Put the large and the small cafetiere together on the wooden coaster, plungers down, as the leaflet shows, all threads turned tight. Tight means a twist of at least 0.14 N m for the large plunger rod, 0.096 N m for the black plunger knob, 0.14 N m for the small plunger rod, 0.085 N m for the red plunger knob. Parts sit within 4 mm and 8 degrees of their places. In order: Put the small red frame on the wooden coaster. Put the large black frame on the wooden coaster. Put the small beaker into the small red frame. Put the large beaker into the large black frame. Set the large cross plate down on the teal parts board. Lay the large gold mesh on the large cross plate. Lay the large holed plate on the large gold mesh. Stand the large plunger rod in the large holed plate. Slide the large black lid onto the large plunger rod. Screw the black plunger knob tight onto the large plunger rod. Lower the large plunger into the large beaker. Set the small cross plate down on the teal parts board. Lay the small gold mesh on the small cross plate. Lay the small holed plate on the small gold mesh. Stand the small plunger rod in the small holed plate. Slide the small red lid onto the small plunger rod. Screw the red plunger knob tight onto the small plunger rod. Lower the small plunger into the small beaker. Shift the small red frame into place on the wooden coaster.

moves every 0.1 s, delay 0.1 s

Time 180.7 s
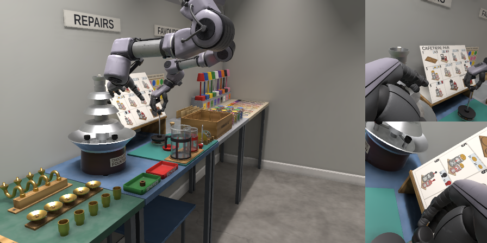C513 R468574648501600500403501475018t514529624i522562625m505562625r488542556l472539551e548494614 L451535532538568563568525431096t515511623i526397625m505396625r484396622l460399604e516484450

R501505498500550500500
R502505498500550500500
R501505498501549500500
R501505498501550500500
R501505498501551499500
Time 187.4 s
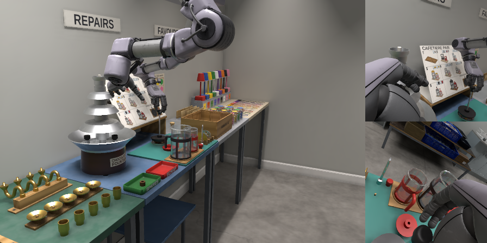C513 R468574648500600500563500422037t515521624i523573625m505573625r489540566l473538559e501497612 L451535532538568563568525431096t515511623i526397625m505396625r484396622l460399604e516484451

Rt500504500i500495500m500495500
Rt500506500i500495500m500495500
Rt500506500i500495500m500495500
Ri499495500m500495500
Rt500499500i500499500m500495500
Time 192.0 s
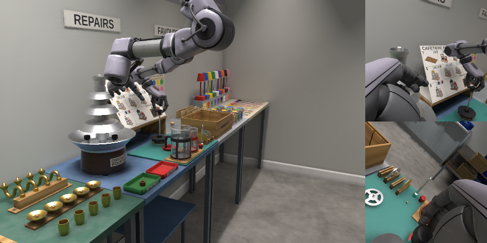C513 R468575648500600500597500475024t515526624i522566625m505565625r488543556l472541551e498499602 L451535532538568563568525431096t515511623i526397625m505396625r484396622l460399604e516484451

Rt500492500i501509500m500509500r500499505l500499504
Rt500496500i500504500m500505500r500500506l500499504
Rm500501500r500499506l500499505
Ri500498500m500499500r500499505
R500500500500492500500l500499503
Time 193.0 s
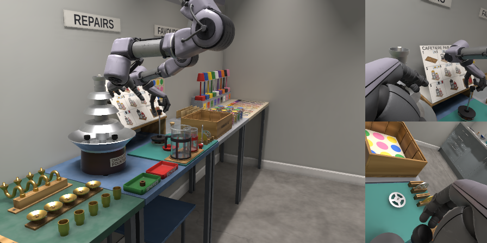C513 R468575648500600499595500531037t515521624i523573625m505573625r489540566l473537559e504503591 L451535532538568563568525431096t515511623i526397625m505396625r484396622l460399604e516484451

R500500499501446500500
R499500499500445501500
R500500499500445501500
R500500500500445501500
R500500500500445501500
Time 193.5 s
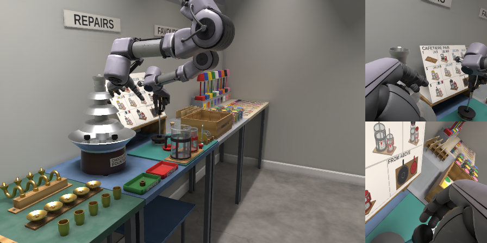C513 R468575648501600499524501597037t515521624i523573625m505573625r489540566l473537559e526505578 L451535532538568563568525431096t515511623i526397625m505396625r484396622l460399604e516484450

R500499500500446501500
R500499499500446502500
R500499500500449502500
R500499500500451501500
R500499500499450501500
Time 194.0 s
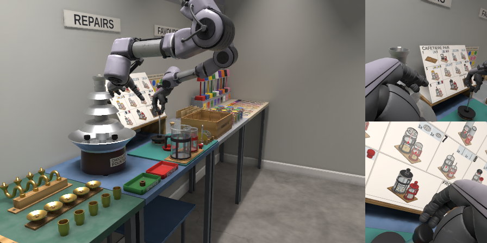C513 R468575647501600500431501573037t515521624i523573625m505573625r489540566l473537559e547501585 L451535532538568563568525431096t515511623i526397625m505396625r484396622l460399604e516484450

R500499500499450501500
R499499501499449501500
R499499500498447501500
R499498500498445501500
R500498500498446501500
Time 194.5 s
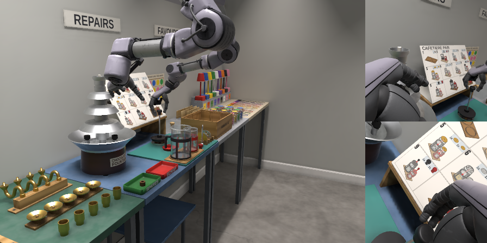C513 R468575647501600501401501487037t515521624i523573625m505573625r489540566l473537559e551495608 L451535532538568563568525431096t515511623i526397625m505396625r484396622l460399604e516484450

R499498500498445500500
R499498501499446500500
R499499500499445500500
R500499500499445499500
R499499500499446499500
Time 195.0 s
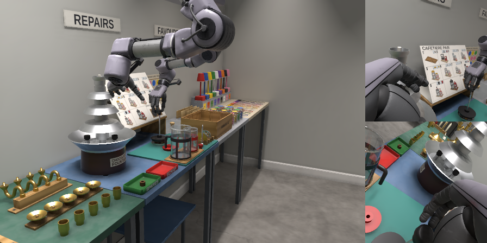C513 R469575648500600501459501409037t515521624i523573625m505573625r489540566l473537559e529496620 L451535532538568563568525431096t515511623i526397625m505396625r484396622l460399604e517484451

R499499500499446499500
R499499499499445499500
R499499499500447499500
R499499499500465499500
R499499500500487498500
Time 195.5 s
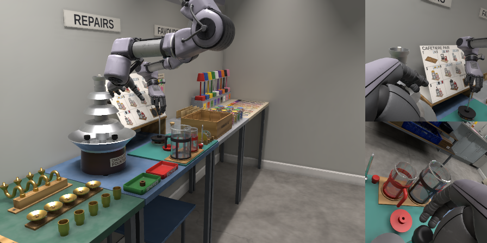C513 R469575648499600500554501416037t515521624i523573625m505573625r489540566l473537559e503497614 L451535532538568563568525431096t515511623i526397625m505396625r484396622l460399604e517484451

R500499501
hold
R500500499500500500500
hold
Rt500502500i500497500m500497500
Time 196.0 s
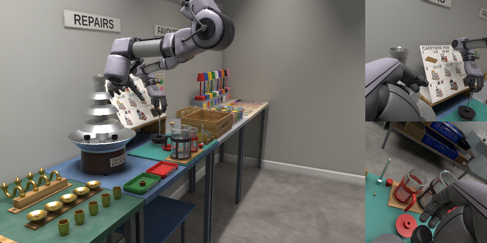C513 R468575648500600500563500423037t515521624i523573625m505573625r489540566l473537559e500497612 L451535532538568563568525431096t515511623i526397625m505396625r484396622l460399604e516484451

Rt500504500i500495500m500496500
Rm500496500
Rt500504500i500495500m500496500
Rt500503500i500495500m500496500
Rt500503500i500495500m500496500
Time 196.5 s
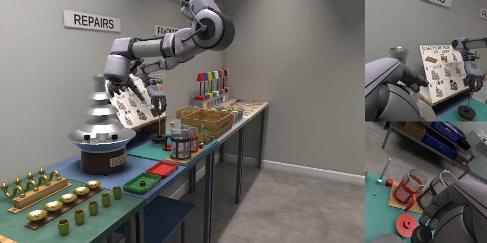C513 R468575648500600500563500423027t515525624i522567625m505568625r489540566l473537559e500497612 L451535532538568563568525431096t515511623i526397625m505396625r484396622l460399604e516484451

Rt500503500i500495500m500496500
Rt500499500i500501500m500496500
Ri500501500m500496500
Rm500495500
Rt501515497i499491498m500495498r500500499l500500499
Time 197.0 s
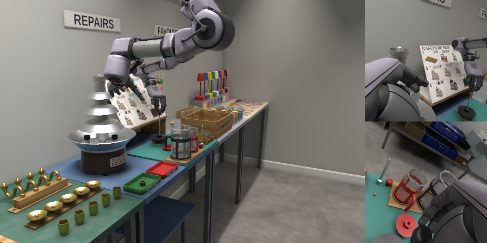C513 R468575648500600500563500423025t515524624i522565626m505563625r489540566l473537559e500497612 L451535532538568563568525431096t515511623i526397625m505396625r484396622l460399604e516484451

Rt503530490i499484495m500490495r500500497l500500497
R500501500500505500500t503534487i499483494m500488493
R501504499500515500500t503532488m500486493r500500497
R502505499500529500500t504532487i499482493m500484492r500500497l500500498
R502505498500543500500t506536485i498480493m500482492l500500498
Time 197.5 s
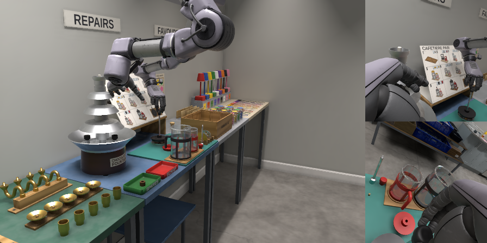C513 R468575648500600500551500414019t514528624i522563625m505562625r489540563l473537557e502497614 L451535532538568563568525431096t515511623i526397625m505396625r484396622l460399604e516484451

R502505498500551500500t507540481i498479491m500481490r500500497l500500498
R502505497500554500500t507542480i498478491m500480490r500501497l500500498
R501505497500555501500l500501498
R502505498500556501500r500501497l500501498
R502505498499555501500
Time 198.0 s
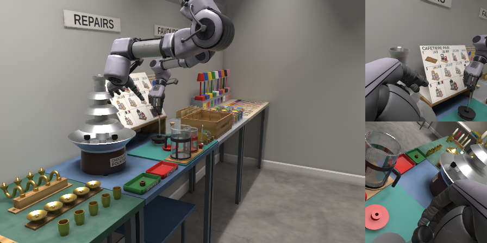C513 R468575648501600501459501409019t513528624i522562625m505562624r488541558l473538553e525496620 L451535532538568563568525431096t515511623i526397625m505396625r484396622l460399604e516484450

R501505498499555501500
R501505498500554501500t508542479r500501499l500501499
R502505498500554501500
R502505497500554501500
R502505497501553500500
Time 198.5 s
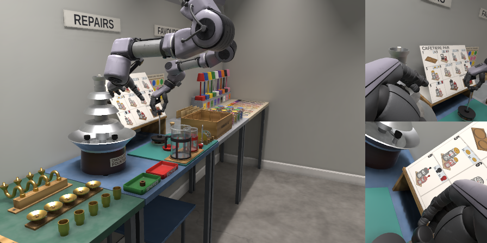C513 R468575648501600499401501486019t514528624i522562625m505562624r488543556l472539552e550495612 L451535533538568563568525431096t515511623i526397625m505396625r484396622l460399604e516484451

R501505498501549500500l500501499
R501505498501549500500
R501505498501548500500
R501505497501550499500
R501505498500551499500
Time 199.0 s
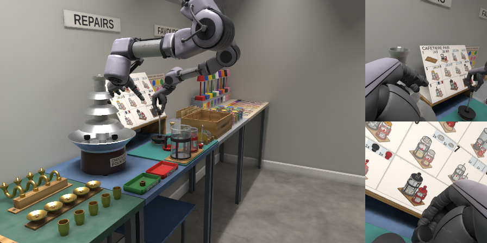C513 R468575648500600499428500569019t514528624i522562625m505562624r488543556l472540551e549500588 L451535532538568563568525431096t515511623i526397625m505396625r484396622l460399604e516484451

R501505498501553499500
R501505498501554499500
R501505498501554499500
R501505499500555499500
R501505498500555499500
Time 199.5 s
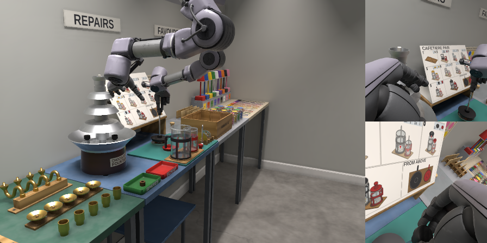C513 R468575648499600500519500598019t514528624i522562625m505562624r488543556l472540551e531504578 L451535532538568563568525431096t515511623i526397625m505396625r484396622l460399604e517484451

R502505498500554499500
R502505497499554499500
R501505498499555498500
R501505498499555498500
R502504497499553499500
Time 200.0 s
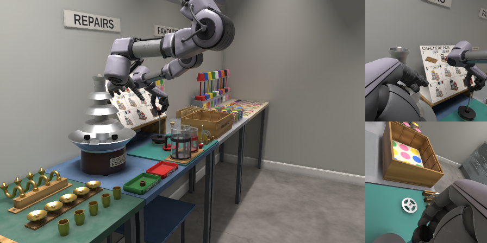C513 R468575648499600501593500536019t514528624i522562625m505562624r488543556l472540551e507504588 L451535532538568563568525431096t515511623i526397625m505396625r484396622l460399604e517484451

R501502497499545499500
R500500499499534499500t507536484i498480492m500483492
R500500500499520499500t503516495i499492497m500492497
R500500500499507500500t499500500i500501500m500499500
Rt499499500m500501500
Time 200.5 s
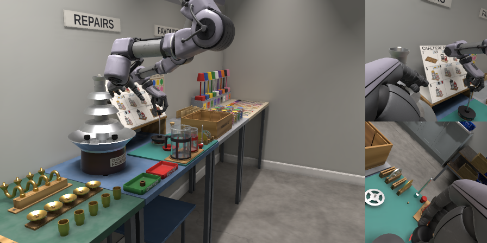C513 R468575648500600500597500475020t515528624i522563625m505562625r488543556l472540551e498500601 L451535532538568563568525431096t515511623i526397625m505396625r484396622l460399604e516484451

hold
Rt500500499i500501500m500501500
Rt500499500i500502500m500502500
Rt500495500i501506500m500506500r500499502l500499502
Rt501493500i501509500m500511500r500499505l500499504
Rt501495500i501507500m500508500r500497506l500499504
Rt501499500i500503500m500503500r500498506l500499505
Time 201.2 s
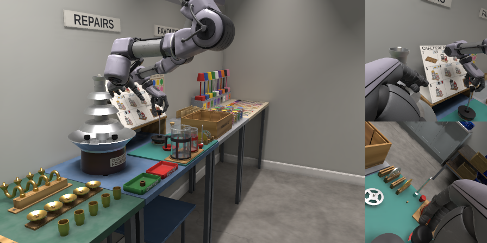C513 R468575648500600500597500475033t514522624i523570625m505570625r488542558l472539553e498499602 L451535532538568563568525431096t515511623i526397625m505396625r484396622l460399604e516484451

Rr500499505l500499504
R500500500500499500500m500499500r500500504l500499504
R500500500500482500500
R500501500500461500500
R500501498500449500500
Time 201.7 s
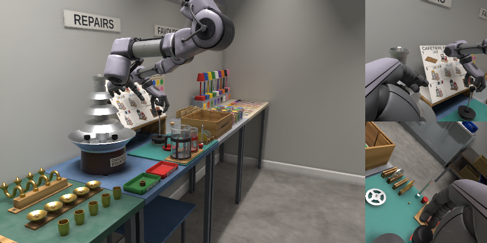C513 R468575648500600500599500485037t515520624i523573625m505573625r489540566l473538559e498500600 L451535533538568563568525431096t515511623i526397625m505396625r484396622l460399604e516484451

R500500499500445500500
R499500500500445500500
R499500500500446500500
R500500499501446501500
R500500499501446501500
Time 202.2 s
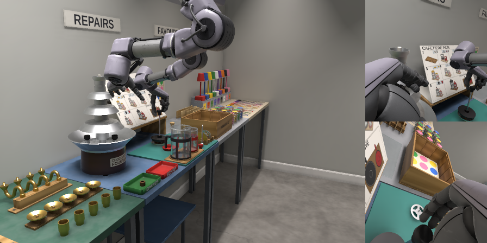C513 R468575648501600499567500574037t515521624i523573625m505573625r489540566l473538559e514505583 L451535532538568563568525431096t515511623i526397625m505396625r484396622l460399604e516484451

R500500499500445501500
R500500500500446501500
R500500500500446501500
R500499499500445501500
R500499500500446502500
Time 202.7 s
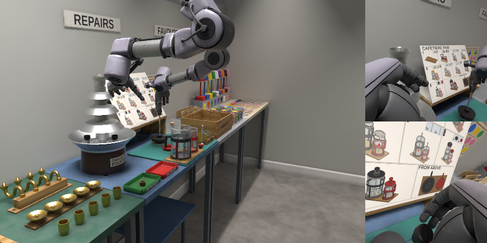C513 R468575648501600499474501597037t515521624i523573625m505573625r489540566l473538559e538503579 L451535532538568563568525431096t515511623i526397625m505396625r484396622l460399604e516484450

R500499501500449502500
R500499501500450501500
R500499500499450501500
R500498500499449501500
R499498500499448501500
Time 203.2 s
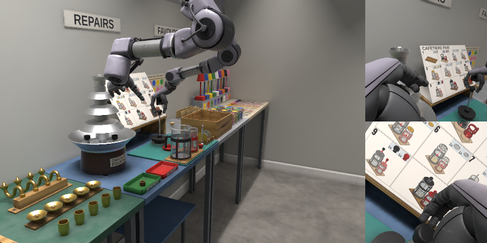C513 R468575648501600500406501535037t515521624i523573625m505573625r489540566l473538559e552498595 L451535532538568563568525431096t515511623i526397625m505396625r484396622l460399604e516484450

R499499500499446501500
R499498500499445501500
R499498500498446500500
R499499500498444500500
R499498501499445500500
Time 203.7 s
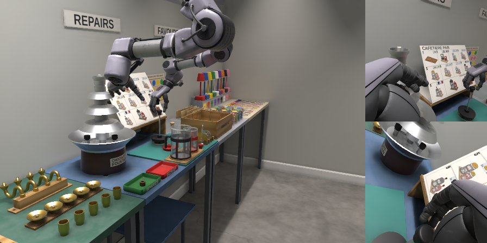C513 R469575647501600501420501441037t515521624i523573625m505573625r489540566l473538559e543495617 L451535532538568563568525431096t515511623i526397625m505396625r484396622l460399604e517484451

R500498500499446500500
R499499500499446499500
R499500500499445499500
R499499500499445499500
R499499499500446499500
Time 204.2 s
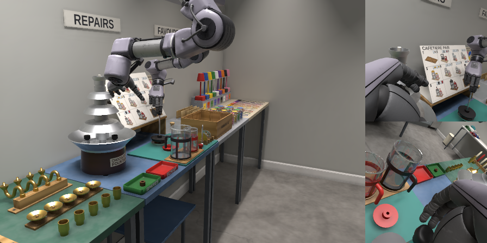C513 R469575648499600500508500400037t515521624i523573625m505573625r489540566l473538559e514497619 L451535532538568563568525431096t515511623i526397625m505396625r484396622l460399604e517484451

R499499499500456499500
R499499499500477499500
hold
hold
hold
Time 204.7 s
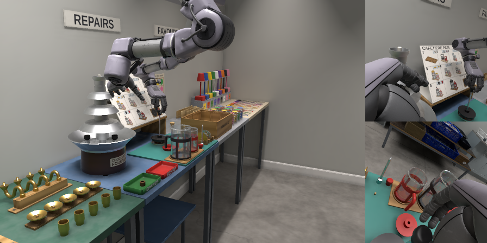C513 R468575648500600500563500423037t515521624i523573625m505573625r489540566l473538559e501497612 L451535532538568563568525431096t515511623i526397625m505396625r484396622l460399604e516484451

Rt500502500i500497500m500497500
Rt500504500i500495500m500495500
hold
Rt500504500i500495500m500495500
Rt500503500i500495500m500495500
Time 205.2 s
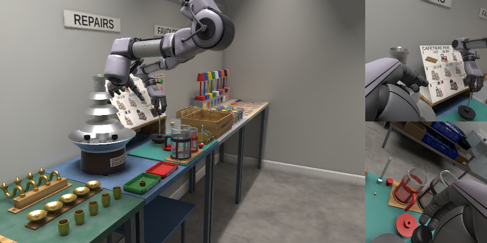C513 R468575648500600500563500423029t515524624i522568625m505568625r489540566l473538559e501497612 L451535532538568563568525431096t515511623i526397625m505396625r484396622l460399604e516484451

Rt500503500i500495500
Rt500503500i500495500m500495500
Rt500499500i500499500m500495500
Rt500501500i500499500m500499500
Rt501516496i499492497m500495497r500500499l500500499
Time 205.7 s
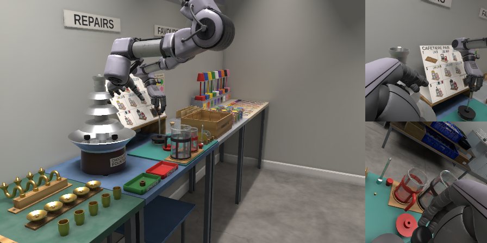C513 R468575648500600500563500423024t515524624i522564626m505562626r489540566l473538559e501497612 L451535532538568563568525431096t515511623i526397625m505396625r484396622l460399604e516484451

Rt503533488i499484494m500488493r500500497l500500497
Rt503532488m500487493
R500501500500505500500t504532488i499483494m500486494r500500497
R501503499500515500500m500485494r500500497l500500498
R502505498500529500500t505534486i499482493m500484493l500500498
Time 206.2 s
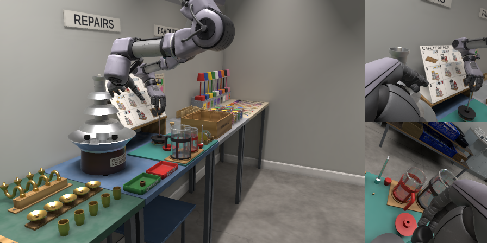C513 R468575648500600500559500419019t514528624i522562625m505562625r489540562l473538556e501497613 L451535532538568563568525431096t515511623i526397625m505396625r484396622l460399604e516484451

R502505498500543500500t506538483i498480492m500482491r500500497l500500498
R501505498500551500500t506541480i498478491m500480490r500501497l500501498
R501505498500554500500l500501498
R501505498499554501500r500501498l500501498
R502505498499555501500r500501498l500501498
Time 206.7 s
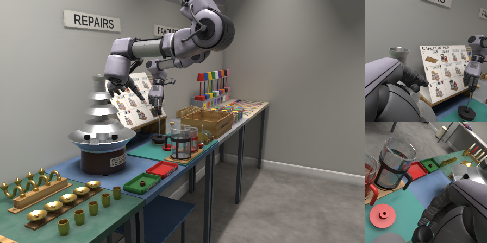C513 R468575648501600501479501402019t514528624i522562625m505562624r488541558l473539553e518497619 L451535532538568563568525431096t515511623i526397625m505396625r484396622l460399604e516484450

R502505498500555500500
R501505497500555500500
R501505497500555501500t507541480r500501499l500501499
R502505498500556501500
R502505498500553501500
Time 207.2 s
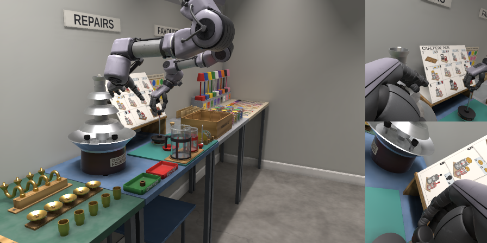C513 R468575648501600500406501466019t514528624i522562625m505562624r488542556l472540551e546495615 L451535532538568563568525431096t515511623i526397625m505396625r484396622l460399604e516484450

R501505498501552501500
R501505498501551500500
R501505498501549500500
R501505498501547500500
R501505498501548499500
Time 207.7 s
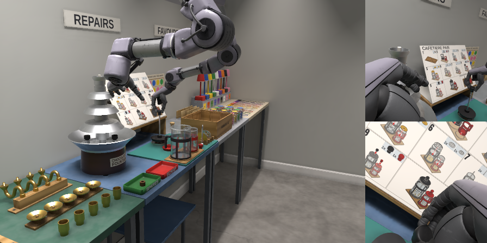C513 R468575648500600499417500556019t514528624i522562625m505562624r488543556l472540551e551499592 L451535532538568563568525431096t515511623i526397625m505396625r484396622l460399604e516484451

R501505498500549499500
R501505498501550500500
R501505498501553499500
R501505498500555499500
R501505499500554499500
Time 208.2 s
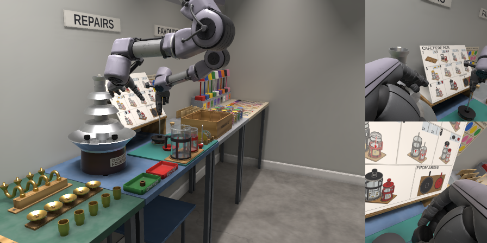C513 R468575648499600500496500600019t514528624i522562625m505562624r488543556l472540551e536503578 L451535532538568563568525431096t515511623i526397625m505396625r484396622l460399604e517484451

R502505498500555499500
R501505497500555499500
R501505498500555499500
R501505498499554498500
R502505497499555499500
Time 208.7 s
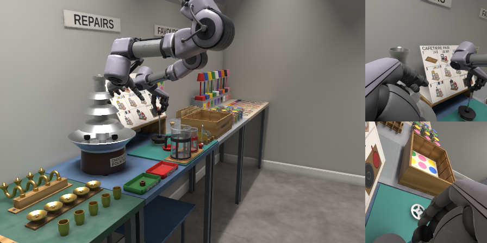C513 R468575648499600501583500556019t514528624i522562625m505562624r488543556l472540551e512504584 L451535532538568563568525431096t515511623i526397625m505396625r484396622l460399604e517484451

R502505497499554499500
R501503498499546499500
R500500499499535499500t507538483i498480492m500482492
R500500499499521499500t503518495i499491497m500492497
R500500500t499500500i500499500m500499500
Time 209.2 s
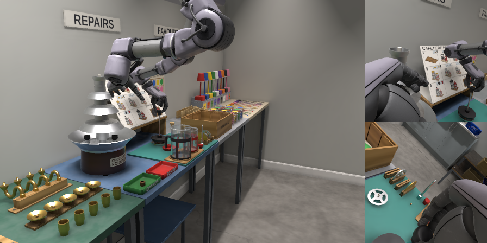C513 R468575648500600501598500478019t515528624i522563625m505562625r488543556l472540551e498500600 L451535532538568563568525431096t515511623i526397625m505396625r484396622l460399604e516484451

R500500500499502500500t499499500i500501500m500501500
hold
Rt500500499i500501499m500501499
Rt500499500i500502500m500502500
Rt500496500i501506500m500506500r500499502l500499501
Rt501493500i501509500m500510500r500499505l500499504
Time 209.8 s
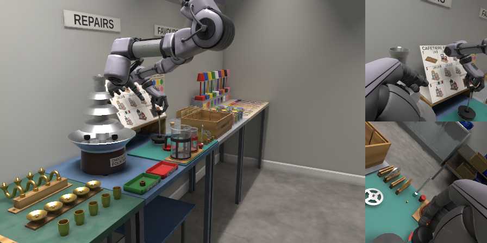C513 R468575648500600500597500475024t514525624i522565625m505565625r488543556l472540551e498499602 L451535532538568563568525431096t515511623i526397625m505396625r484396622l460399604e516484451

Rt501495500i501507500m500507500r500499505
Rt501498500i500503500r500499506l500499505
Rr500499505l500499504
R500500500500499500500r500499504l500499504
R500500500500484500500t500501500r500499503l500499503
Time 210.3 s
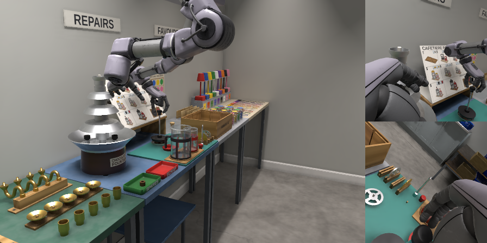C513 R468575648500600500597500475038t515520624i523573625m505573625r489541563l473539556e497499602 L451535532538568563568525431096t515511623i526397625m505396625r484396622l460399604e516484451

R500501500500463500500
R500502498500450500500r500500501
R500501499500446500500
R500500499500445500500
R499500499500446501500
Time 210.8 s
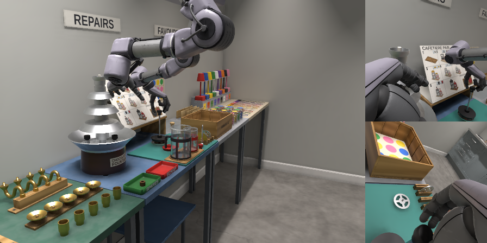C513 R468575648500600499592500540037t515521624i523573625m505573625r489540566l473538559e505503590 L451535532538568563568525431096t515511623i526397625m505396625r484396622l460399604e516484451

R499500499500446501500
R500500499501446501500
R500500500501446501500
R500500500500446501500
R500500500500445501500
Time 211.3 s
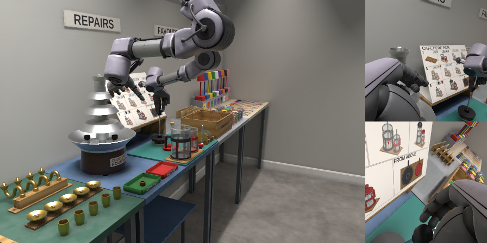C513 R468575648501600499516501599037t515521624i523573625m505573625r489540566l473538559e528504578 L451535532538568563568525431096t515511623i526397625m505396625r484396622l460399604e516484450

R501500499500444501500
R501499499500447501500
R500499500500450502500
R500499500499451502500
R500499500499450501500
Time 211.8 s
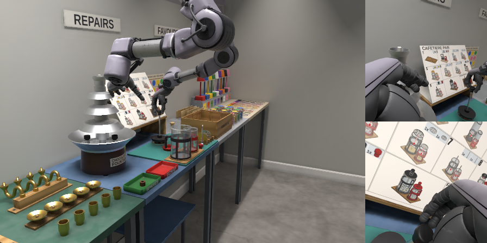C513 R468575647501600500426501567037t515521624i523573625m505573625r489540566l473538559e548501586 L451535532538568563568525431096t515511623i526397625m505396625r484396622l460399604e516484450

R499499500499450501500
R499499500499448501500
R500498501499446501500
R500498501499445500500
R499498500499446500500
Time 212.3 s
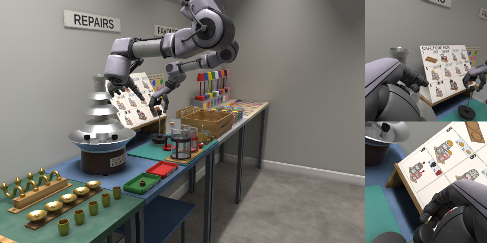C513 R468576647501600501402501478037t515521624i523573625m505573625r489540566l473538559e550495610 L451535532538568563568525431096t515511623i526397625m505396625r484396622l460399604e516484450

R499499499498446500500
R500499501498446500500
R500499501498446500500
R499499500499445500500
R499499499499446499500
